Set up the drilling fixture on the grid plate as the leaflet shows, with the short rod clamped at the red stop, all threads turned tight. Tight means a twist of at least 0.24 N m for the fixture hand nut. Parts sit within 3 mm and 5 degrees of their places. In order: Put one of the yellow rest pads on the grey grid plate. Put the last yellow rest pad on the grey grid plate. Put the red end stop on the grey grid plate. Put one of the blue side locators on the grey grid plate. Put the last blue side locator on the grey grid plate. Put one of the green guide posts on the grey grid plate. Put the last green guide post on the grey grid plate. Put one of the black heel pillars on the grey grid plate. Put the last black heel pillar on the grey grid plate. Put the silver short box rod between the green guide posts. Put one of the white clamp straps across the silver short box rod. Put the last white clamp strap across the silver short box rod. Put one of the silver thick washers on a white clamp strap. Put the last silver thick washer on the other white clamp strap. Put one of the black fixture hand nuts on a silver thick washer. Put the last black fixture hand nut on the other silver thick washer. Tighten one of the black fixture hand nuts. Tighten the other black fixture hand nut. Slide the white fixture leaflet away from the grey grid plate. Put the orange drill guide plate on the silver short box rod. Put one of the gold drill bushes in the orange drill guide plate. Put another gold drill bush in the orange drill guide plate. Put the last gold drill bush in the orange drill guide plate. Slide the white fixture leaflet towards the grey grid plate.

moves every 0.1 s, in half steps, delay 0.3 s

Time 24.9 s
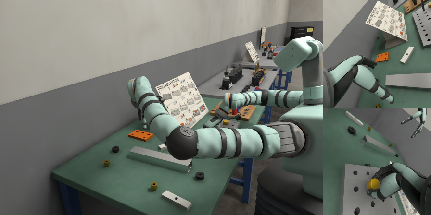C521 R555635500500600500403500475026t513518605i520556605m505556605e635601551 L477598472500600500520500402080t513510603i518411604m503410605e514577388

hold
R503500499
hold
Rt500510498i500497500m500494498
Rt500503500i500499500m500498500
R504498500t500499500i500501500m500501500
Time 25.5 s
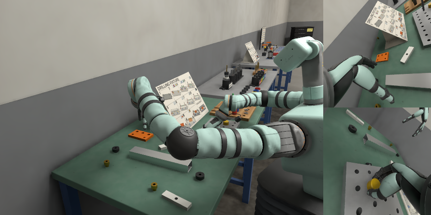C521 R555637500500600500403500475026t513518605i520555605m505556605e635602551 L477598472500600500520500402080t513510603i518411604m503410605e514577388

Rt500499500m500501500
R503496499t500498500i500502500m500502500
R503494499t500498500i500502500m500502500
R503488499t500495500i500507500m500507500
R503464499t500491500i500512500m500512500
R503436499i500512500m500511500
R504412502t500495500
